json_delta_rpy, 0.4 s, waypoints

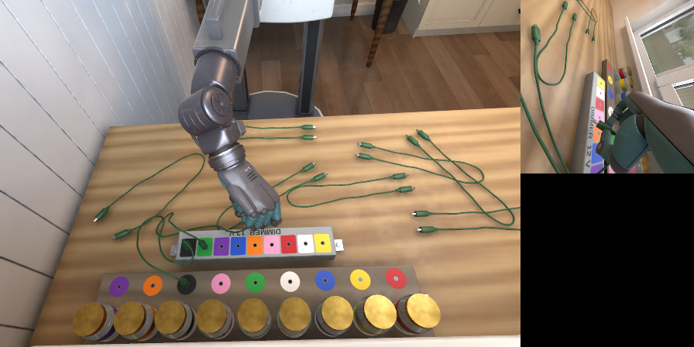R 786 75 68, 40 -13 -91, 39 92 4, 0, tips 18 37 104, 19 58 103, 7 32 70, -8 29 64, -17 31 56. Base. Camera 1004 143 582, -55 -11 -83, -13 99 -5

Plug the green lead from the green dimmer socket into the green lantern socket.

{"arm": {"position": {"x": 66.0, "y": 7.6, "z": 13.7}, "rotation": {"roll": -7.4, "pitch": -14.9, "yaw": 4.7}, "thumb": {"thumb_x": 1.6, "thumb_y": 14.9, "thumb_z": -10.9}, "index": {"index_x": 3.1, "index_y": -13.6, "index_z": -9.4}, "middle": {"middle_x": 0.0, "middle_y": 0.1, "middle_z": 0.0}, "ring": {"ring_x": -0.2, "ring_y": 0.3, "ring_z": -1.1}, "little": {"little_x": 0.5, "little_y": 0.0, "little_z": 0.6}}, "base": {"forward": 0.1, "left": 0.2, "turn_left": 0.0}}
